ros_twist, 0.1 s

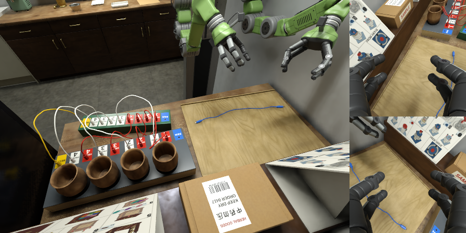R 616 -95 1207, 67 41 -62, 68 -67 30, 77, tips 19 -46 147, 18 46 147, -18 46 147, -18 -47 147. L 705 80 1205, 47 -62 -63, -86 -47 -18, 76, tips 18 46 147, 18 -46 147, -18 -46 147, -18 46 147. Base. Camera 1121 -418 1544, -66 9 -75, 18 98 -4

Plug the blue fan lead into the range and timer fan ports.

right_twist: {linear: {x: 0.000, y: -0.023, z: -0.002}, angular: {x: 0.04, y: -0.01, z: 0.00}}
right_gripper: {position: 0.076}
right_thumb: {thumb_x: 0.000, thumb_y: 0.000, thumb_z: 0.000}
right_index: {index_x: 0.000, index_y: 0.000, index_z: 0.000}
right_middle: {middle_x: 0.000, middle_y: 0.000, middle_z: 0.000}
right_ring: {ring_x: 0.000, ring_y: 0.000, ring_z: 0.000}
left_twist: {linear: {x: 0.000, y: -0.023, z: 0.001}, angular: {x: 0.00, y: 0.00, z: 0.00}}
left_gripper: {position: 0.076}
left_thumb: {thumb_x: 0.000, thumb_y: 0.000, thumb_z: 0.000}
left_index: {index_x: 0.000, index_y: 0.000, index_z: 0.000}
left_middle: {middle_x: 0.000, middle_y: 0.000, middle_z: 0.000}
left_ring: {ring_x: 0.000, ring_y: 0.000, ring_z: 0.000}
cmd_vel: {linear: {x: -0.001, y: -0.006}, angular: {z: -0.01}}
